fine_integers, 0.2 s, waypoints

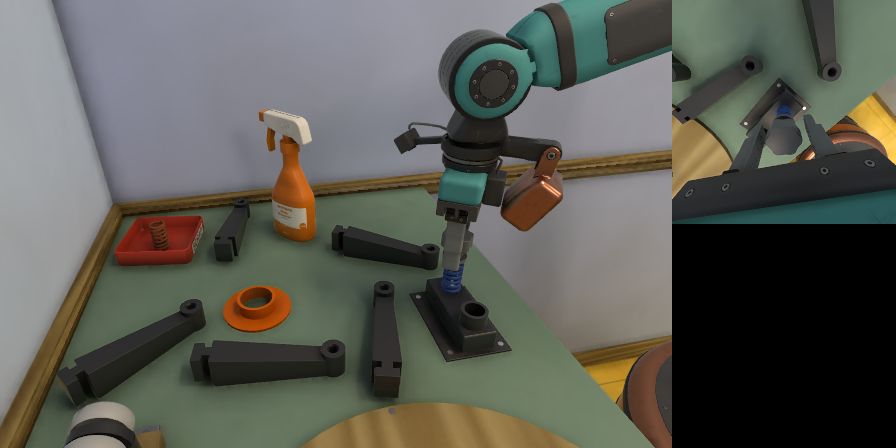R 700 0 101, 0 0 -100, -36 -93 0, 54. Camera 837 494 424, 4 -86 -50, -100 -4 -1
70023,-40,10083,-30881,5704,-35,5395

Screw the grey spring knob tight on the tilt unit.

70029,24,10043,-31222,3483,-17,5395
